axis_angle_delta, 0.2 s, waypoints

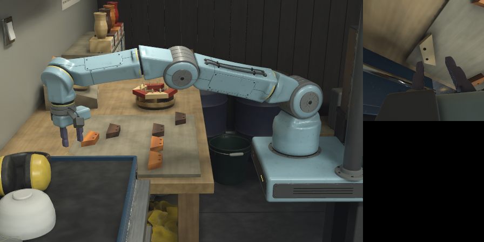R 752 167 81, -1 -1 -100, -64 -76 1, 41. Camera 429 1436 603, 0 -94 -34, -100 0 0

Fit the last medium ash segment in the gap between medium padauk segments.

position: 0.3 0.7 -1.2; rotation: 0.67 -0.65 -0.36 0.8
